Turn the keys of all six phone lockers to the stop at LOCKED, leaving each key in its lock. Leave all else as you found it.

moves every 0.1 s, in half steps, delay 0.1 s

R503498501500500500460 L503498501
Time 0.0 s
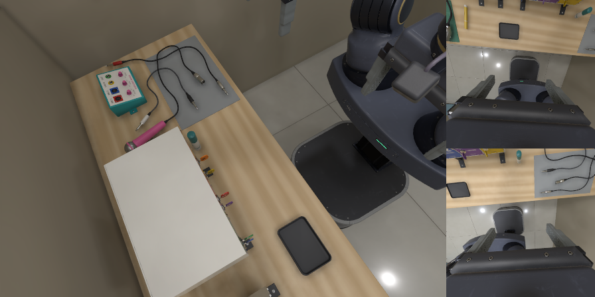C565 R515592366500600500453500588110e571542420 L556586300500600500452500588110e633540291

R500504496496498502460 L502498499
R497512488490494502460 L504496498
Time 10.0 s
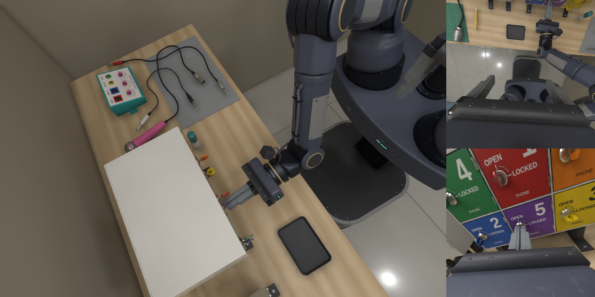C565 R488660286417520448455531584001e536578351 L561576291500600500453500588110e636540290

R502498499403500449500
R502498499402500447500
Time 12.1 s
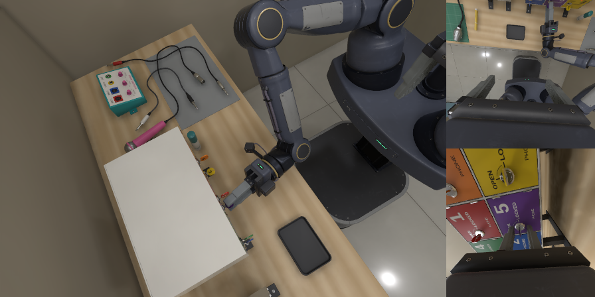C565 R488660286424498435505599490026e513602371 L561576291500600500452500588110e636540290

R527496512506500504500
R540498511521500513500
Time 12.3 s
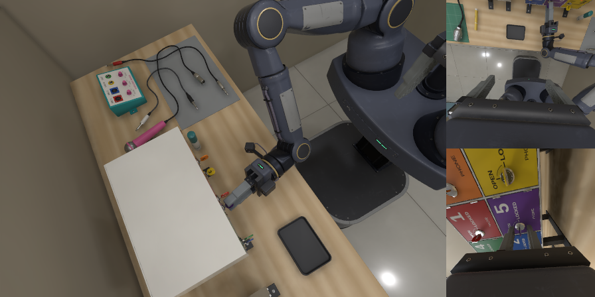C565 R488660286424498435505599491026e513601371 L561576291500600500452500588110e636540290

R546500500544500525500
R545500478565500535500
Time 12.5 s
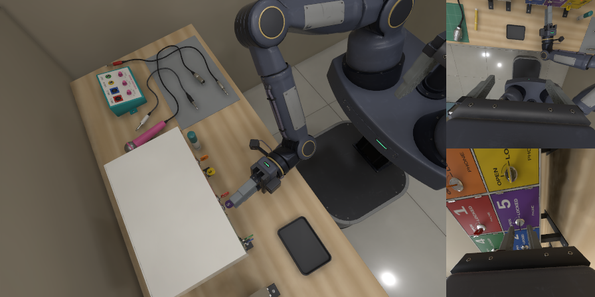C565 R492660287424499435501600497026e514600369 L561576291500600500452500588110e636540290

R545500458586500545500
R541500445595502552500
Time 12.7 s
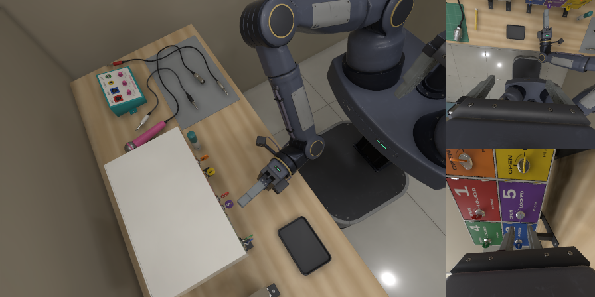C565 R497660286424504435489597520026e518595364 L561576291500600500452500588110e636540290

R539498439600502552500
R531500441596502550500
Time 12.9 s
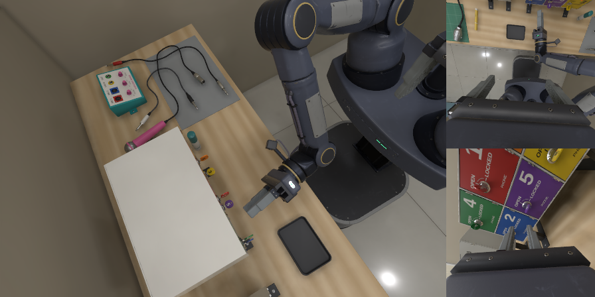C565 R501660280422511438472582550026e526589355 L561576291500600500452500588110e636540290

R516498447590500546500
R499500457579500540500e560494452
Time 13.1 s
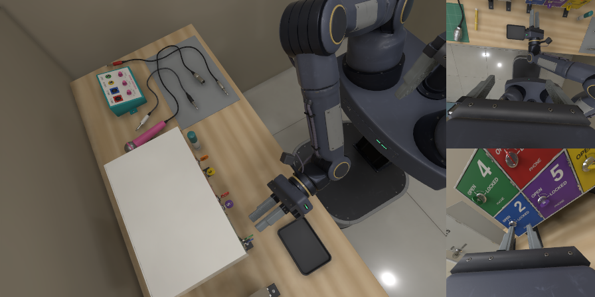C565 R504660273419517444460553575026e536585346 L561576291500600500452500588110e636540290

R481498467562500532500
R473498479540500522500
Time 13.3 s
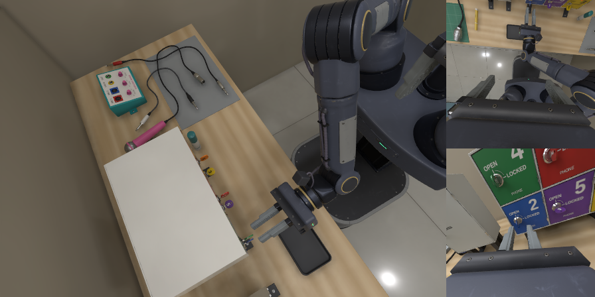C565 R504660268416520449454522586026e543583340 L561576291500600500453500588110e636540290

R476498486520500511500
R485498496508500503474
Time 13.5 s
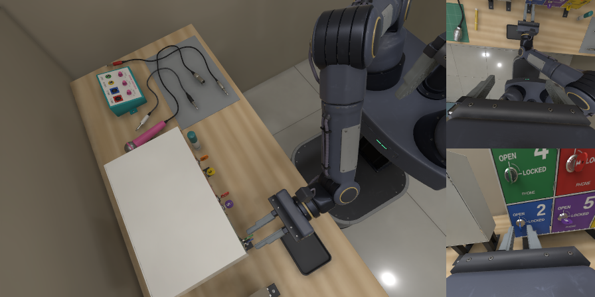C565 R502660265414521453452504588026e546584338 L561576291500600500452500588110e636540290

R493498499503500501500
hold
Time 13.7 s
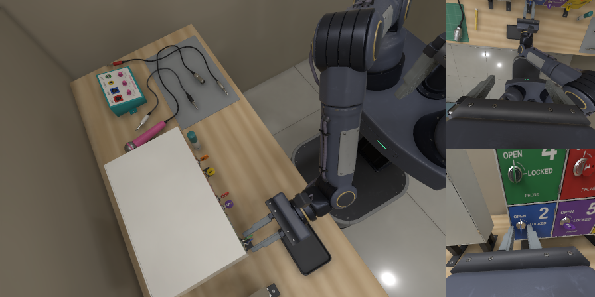C565 R500660264414521454453500588026e546585338 L561576291500600500452500588110e636540290

hold
hold
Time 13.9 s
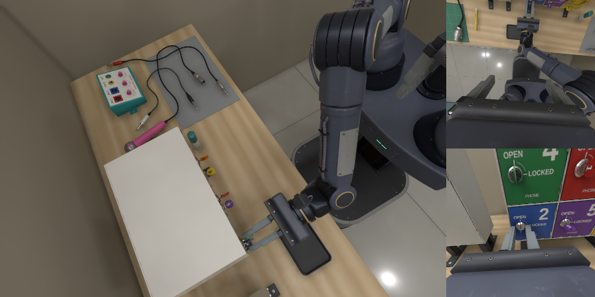C565 R499660264414521454453500588013e546585338 L561576291500600500452500588110e636540290

hold
hold
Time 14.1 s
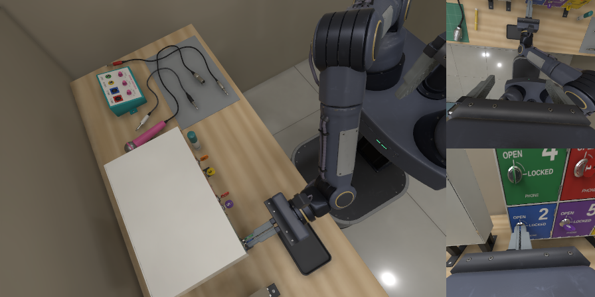C565 R499660264414521454453500588001e546585338 L561576291500600500452500588110e636540290

hold
R503498501472500486500
R503498501441500469500
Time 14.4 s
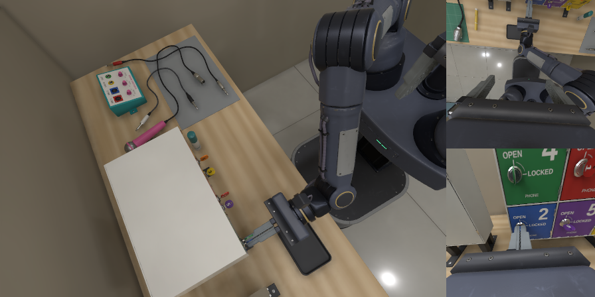C565 R499660264414521454453500588001e546585338 L561576291500600500452500588110e636540290

R502498499420500457500
R502498499409500453500
